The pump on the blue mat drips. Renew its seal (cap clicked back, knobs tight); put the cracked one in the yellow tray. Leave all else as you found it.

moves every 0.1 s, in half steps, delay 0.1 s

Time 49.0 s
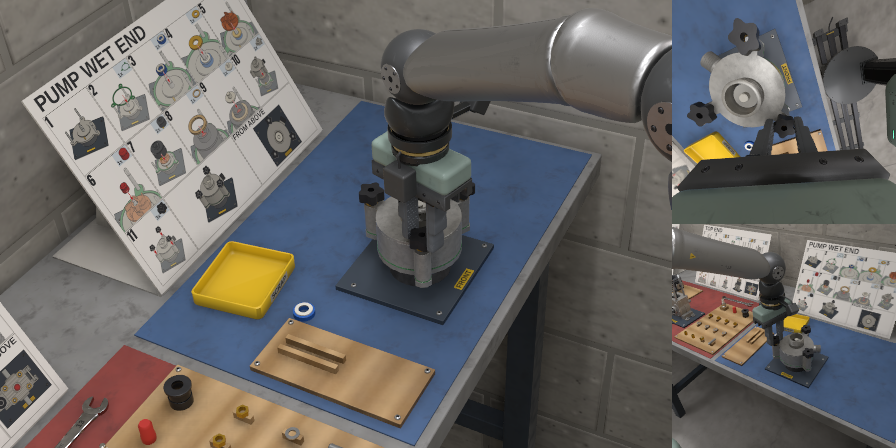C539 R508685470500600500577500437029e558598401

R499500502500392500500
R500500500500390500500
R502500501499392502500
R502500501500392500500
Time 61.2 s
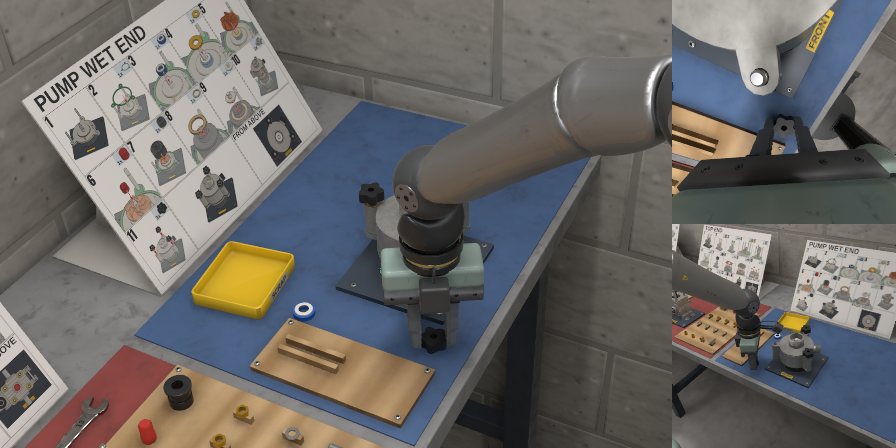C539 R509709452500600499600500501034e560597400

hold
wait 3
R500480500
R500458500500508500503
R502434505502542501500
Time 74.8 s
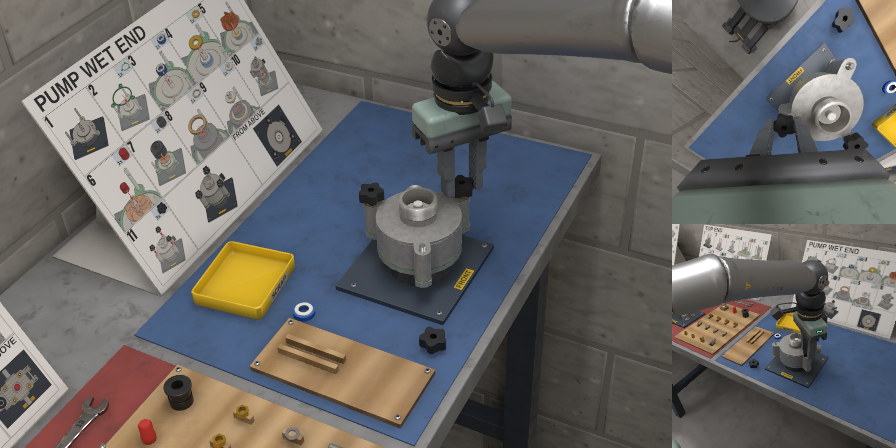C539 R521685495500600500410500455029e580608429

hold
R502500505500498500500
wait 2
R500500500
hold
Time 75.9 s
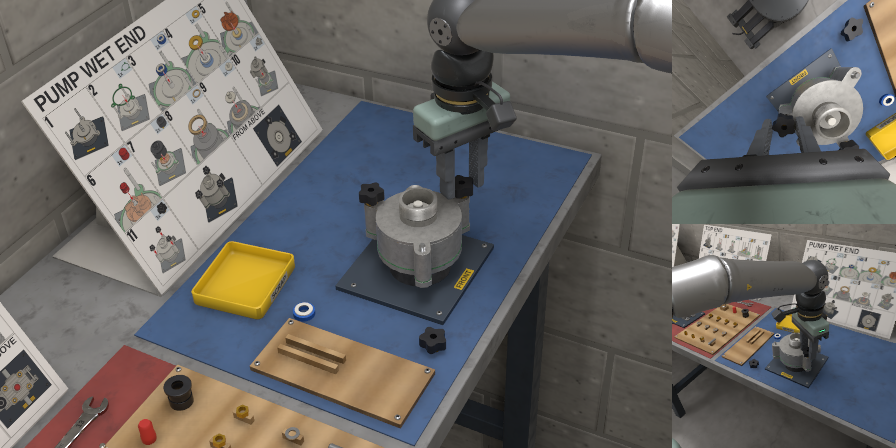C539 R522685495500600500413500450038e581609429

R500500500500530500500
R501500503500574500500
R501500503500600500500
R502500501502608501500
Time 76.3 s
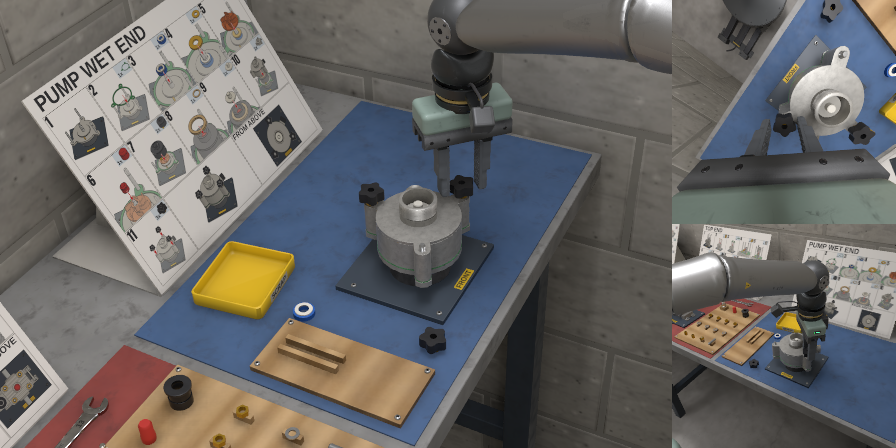C539 R522685496500600499401500485038e579608428

R500500500500608500500
R500500500500608500500
R500500500501608498500
R500500500501608498500
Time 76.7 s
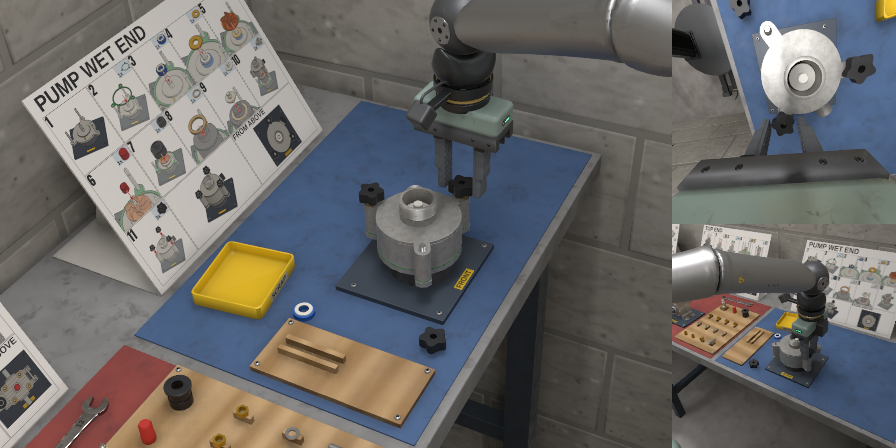C539 R522686496500600500422500563038e574606425

R499500502500608500500
R500500500500610500500
R500500500500610500500e489498495
R500500500500608500500
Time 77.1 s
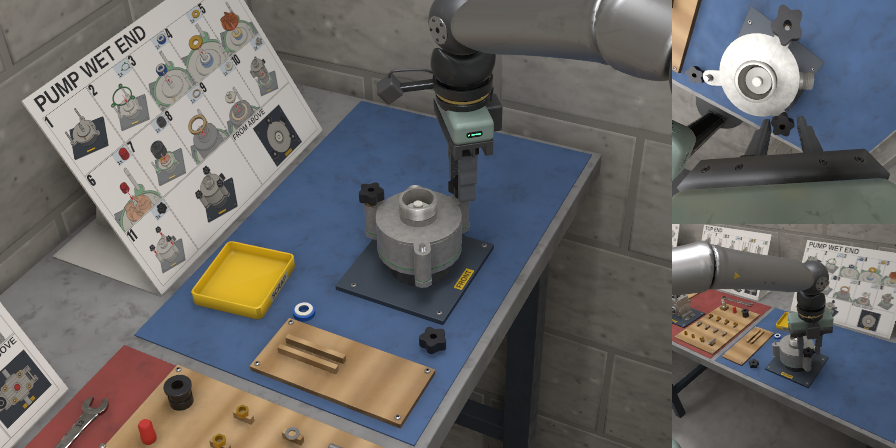C539 R521686496500600500496500600038e569605422

R502500501500608500500
R498500499500608500500
R500500500500608500500
R500500500500608500500
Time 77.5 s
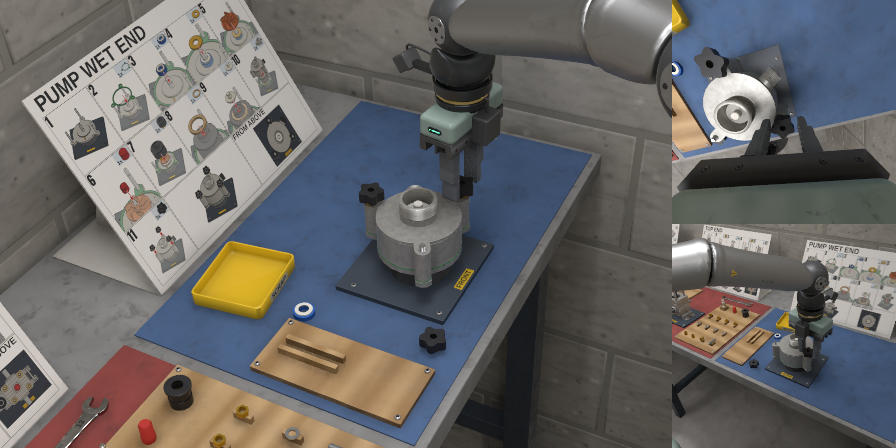C539 R522686496500600500571500570038e566604420

R500500500500608500500
R500500500500608500500
R500500500500608500500
R500500500500608500500
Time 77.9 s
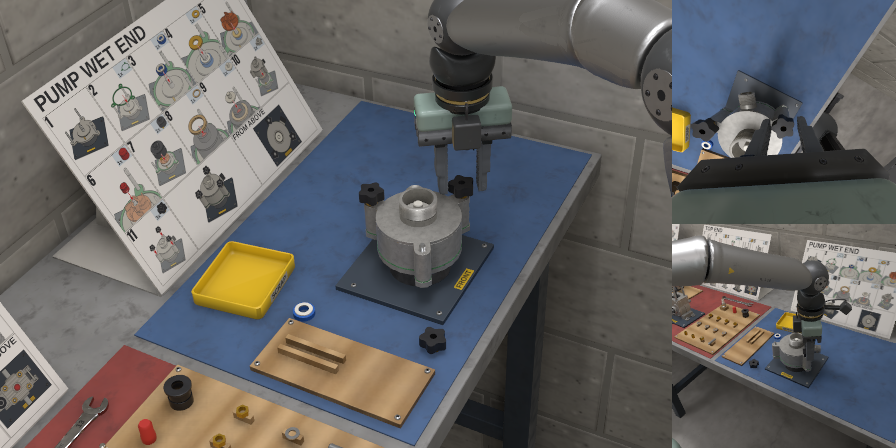C539 R522686496500600500600500495038e563604418

R500500500500608500500
R500500500500610500500e493500496
R500500500500608500500
R502500501500608500500
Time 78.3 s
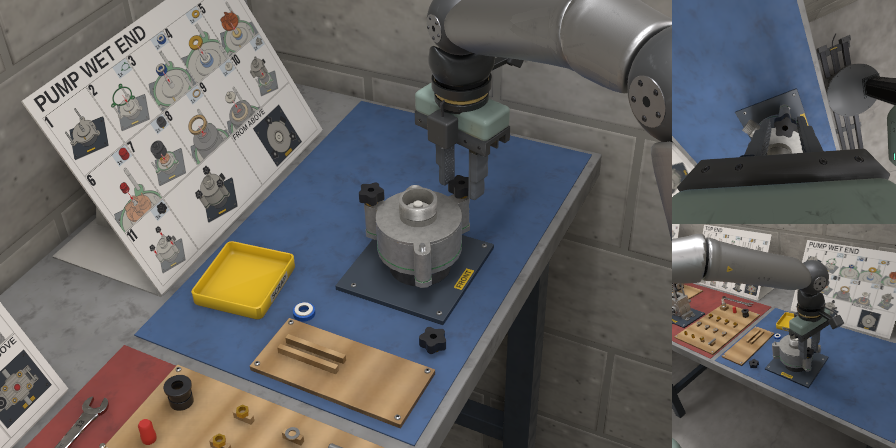C539 R522685496500600500563500422038e560604417

R498500499500580500500
R500500500500534500500
hold
R500500500500500500463
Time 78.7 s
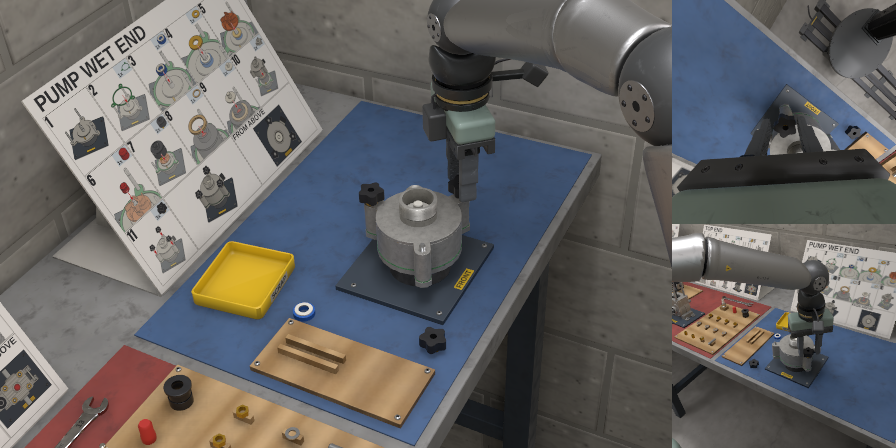C539 R522685496500600500521500402038e558604416

hold
hold
hold
hold
R500500504502474501500
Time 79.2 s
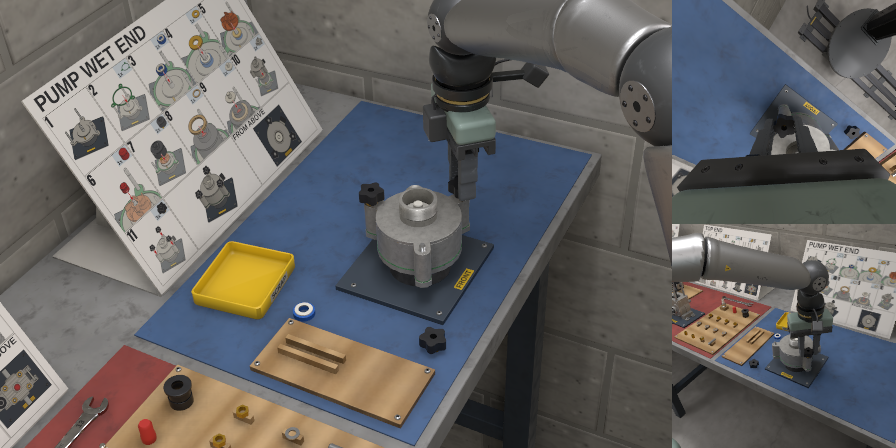C539 R522685495500600499521499402029e558604416

R500500504502432501500
R500500504502406501500
R501500503502398501500
R501500503502396501500
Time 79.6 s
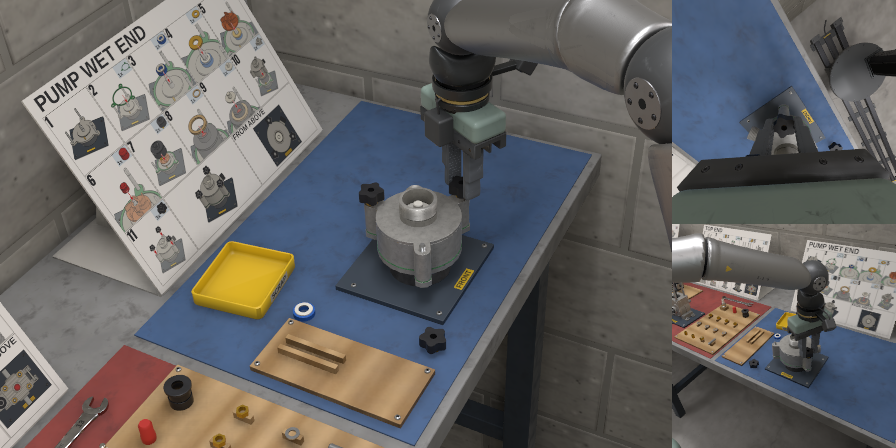C539 R522685495500600500560499420029e559604417

R501500503499396502500
R501500503499398502500
R501500503502398501500
R501500503502398501500e520500510
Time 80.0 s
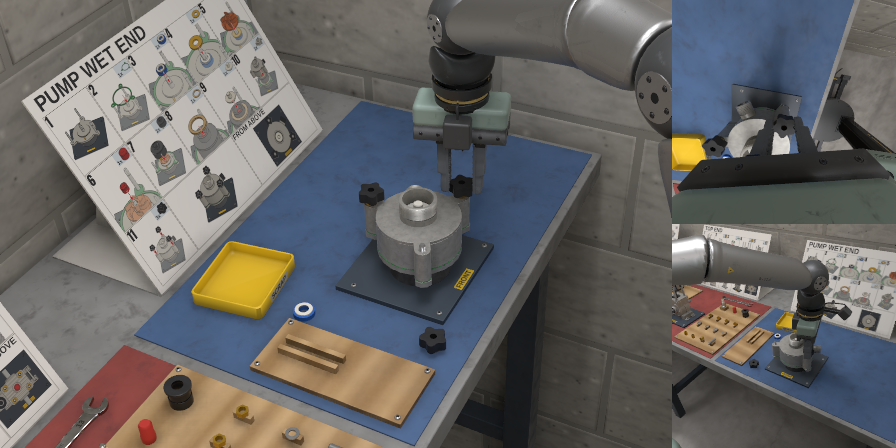C539 R521685495500600499599500486029e562604418

R501500503500398500500
R502500501499400502500
R502500501499400502500
R504500502499398502500
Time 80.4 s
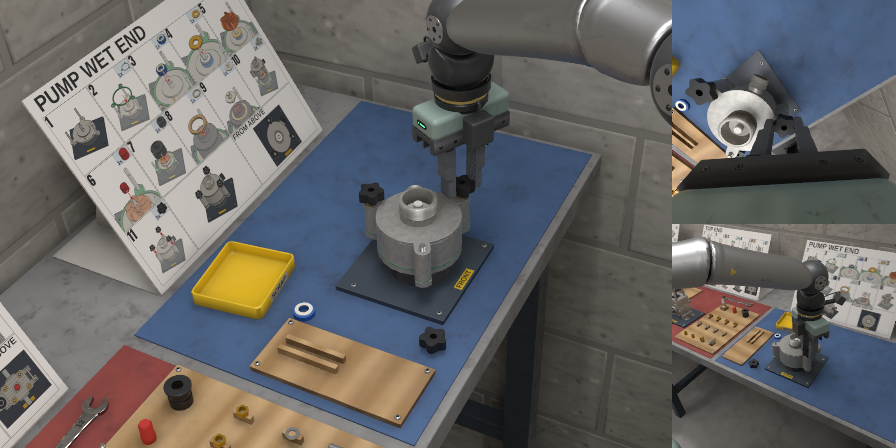C539 R521685495500600500581500559029e565604420

R504500502499398502500
R503500504500398500500
R503500504500398500500
R503500504500398500500e522506514
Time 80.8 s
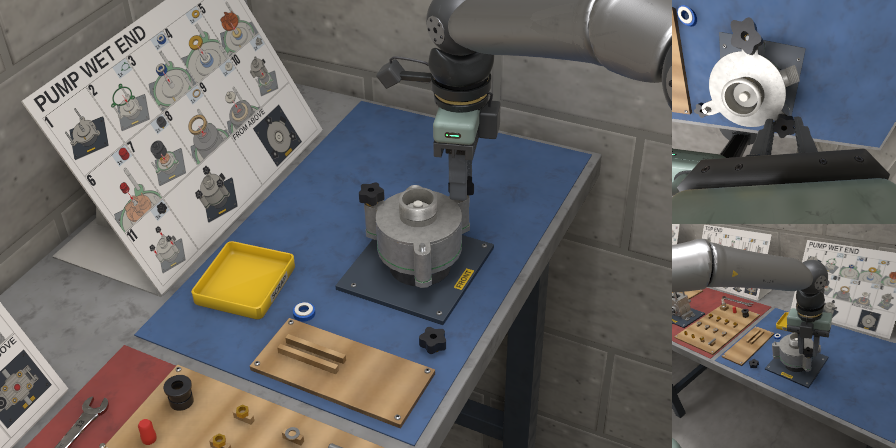C539 R521685495500600500516500599029e568604421

R503500504500400500500
R503500504500400500500
R503500504500398500500
R504500504500398500500
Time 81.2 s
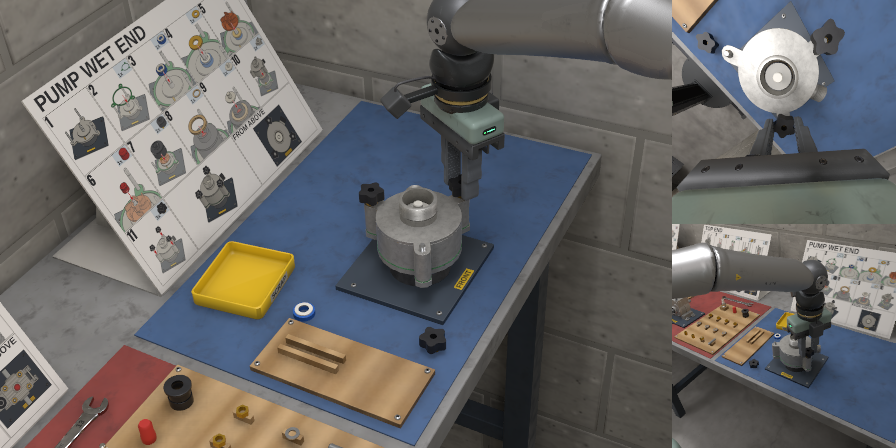C539 R521685495500600500442500582029e572605423

R502500505500398500500
R502500505500398500500
R502500505500400500500
R502500505500400500500
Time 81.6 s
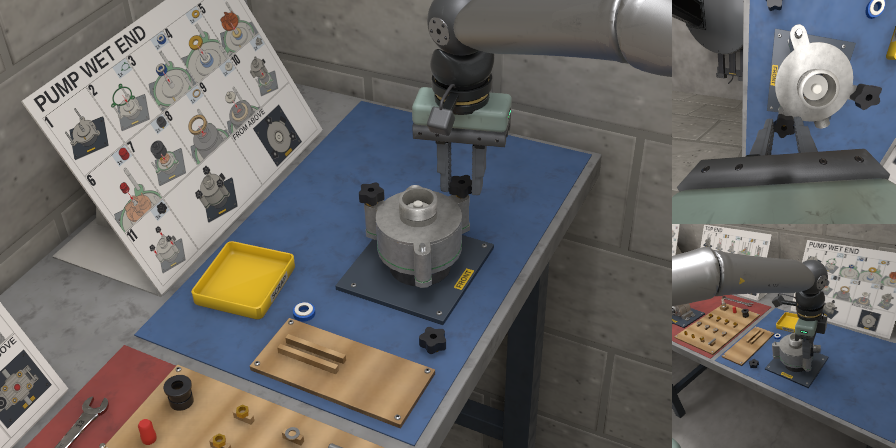C539 R521685495500600500402500518029e576606426

R502500505500398500500e526512520
R502500505500424500500
R502500505500468500500
hold
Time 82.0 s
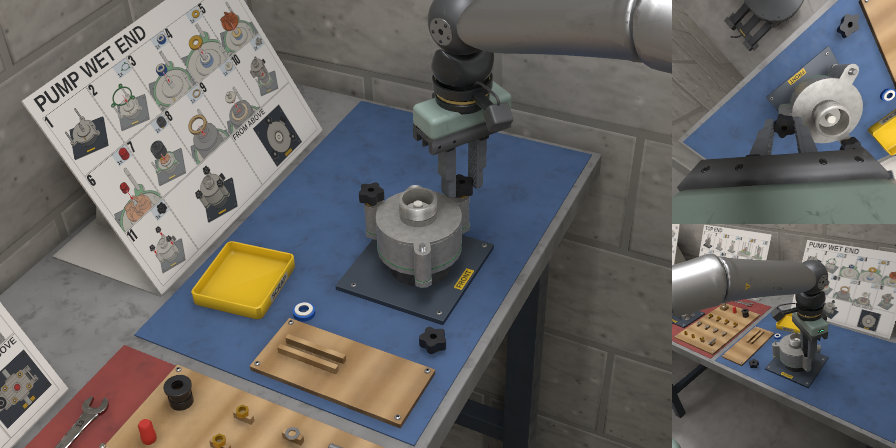C539 R521685495500600500413500451029e580608429

hold
R500500500
hold
hold
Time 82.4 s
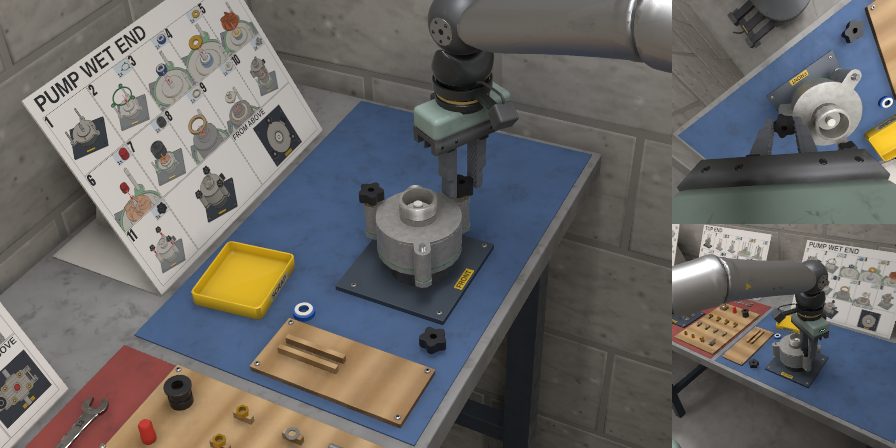C539 R521685495500600500414500448029e581608429

hold
R502500501500500500510
R502500501500500500509
R499500502500504500500
R499500502500542500500
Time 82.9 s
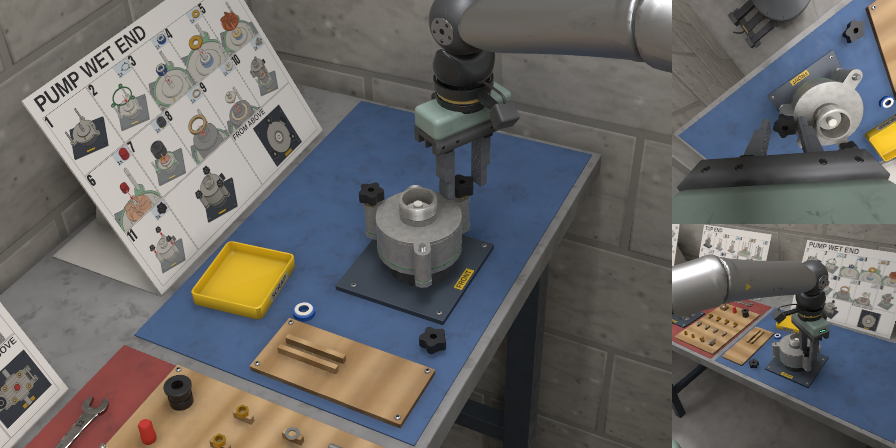C539 R522685495500600500414500449038e581608429

R499500502500584500500
R499500502500604500500
R499500502500608500500
R500500500500608500500
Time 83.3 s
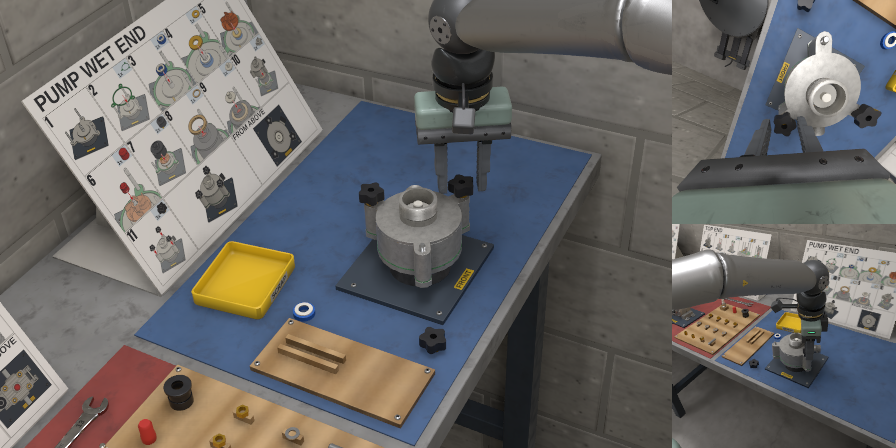C539 R521685496500600499400500510038e577607427

R500498500501608498500
R500500500501608498500
R500500500500608500500
R500500500500608500500
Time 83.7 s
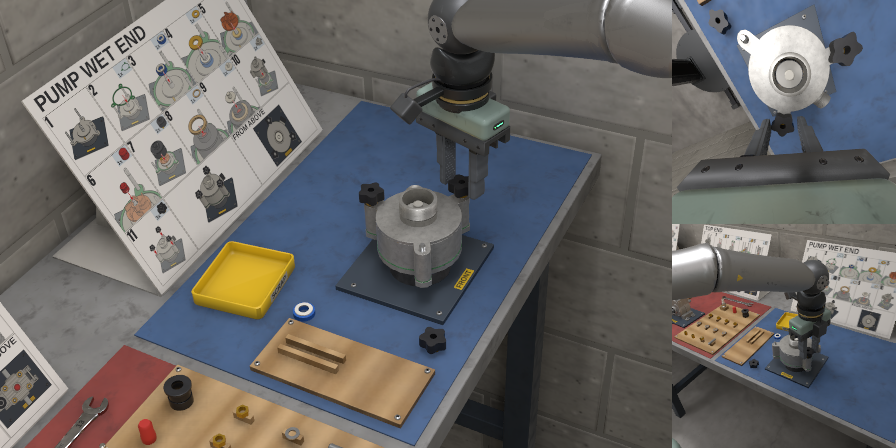C539 R521685496500600500440500580038e572605424

R500500500500610500500e488498494
R500500500500608500500
R502500501500608500500
R498500499500608500500
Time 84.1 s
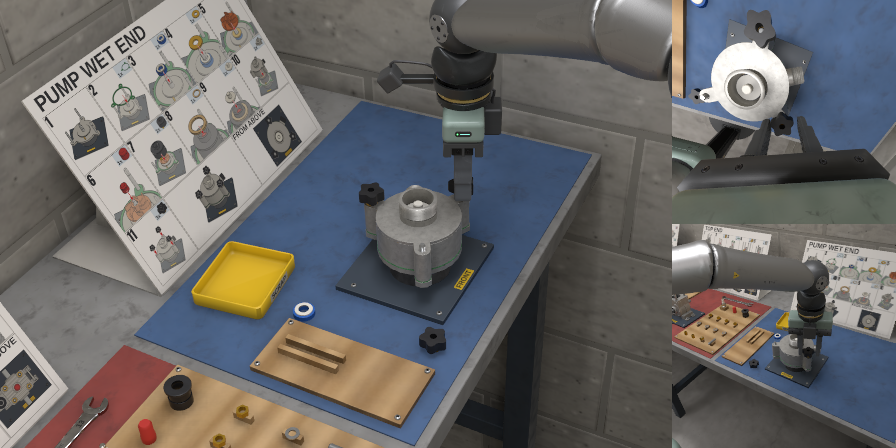C539 R522685496500600500520500598038e569604422

R500500500500608500500
R500500500500608500500
R500500500500608500500
R500500500498610499500
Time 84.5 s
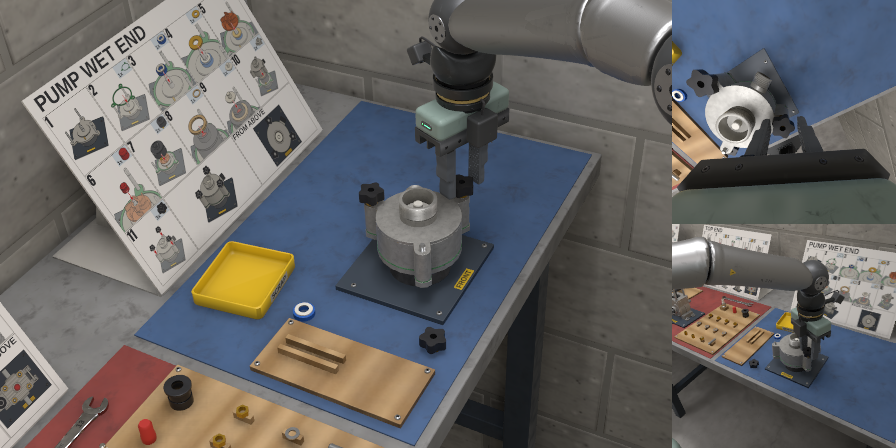C539 R522685496500600500586500551038e565604419

R500500500500610500500
R500500500500608500500
R501500498500608500500e493498496
R500500500500608500500
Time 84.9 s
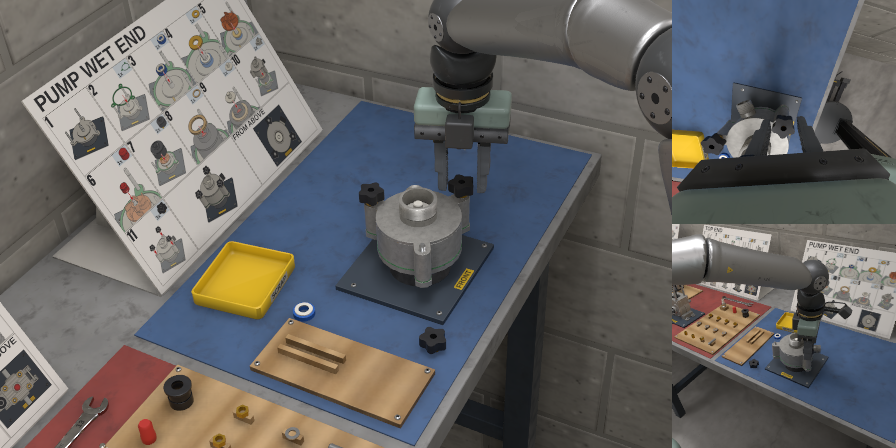C539 R522685496500600500595500470038e561604418

R500500500500608500500
R498500499500608500500
R500500500500604500500
R500500500500566500500
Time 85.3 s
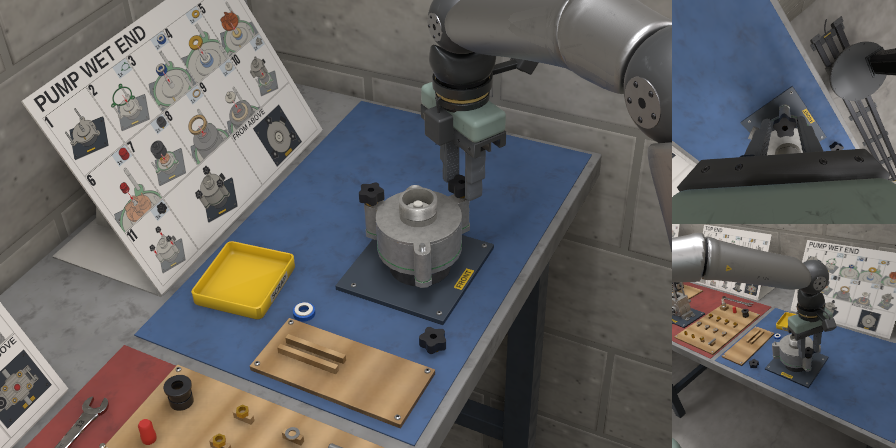C539 R522685496500600500542500409038e559603417

R500500500500524500500
hold
R500500500500498500463
hold
